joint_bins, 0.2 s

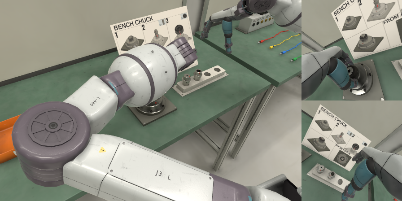R joints 135 40 -76 106 72 -86 54, 776 -68 212, 0 -1 -100, 98 20 0, 119, tips 21 -13 152, 30 129 154, 6 130 155. L joints 151 55 -110 121 66 -89 96, 713 255 86, -1 1 -100, -85 -52 1, 50, tips 21 -22 153, 30 -93 154, 5 -91 154. Torso joints 282. Camera 111 528 669, 66 -30 -69, -39 -92 3

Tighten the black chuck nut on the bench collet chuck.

128 128 128 128 128 128 128 255 128 128 128 128 128 128 128 128 128 121 147 137 130 131 171 53 74 128 128 128 128 128 128 128 128 128 128
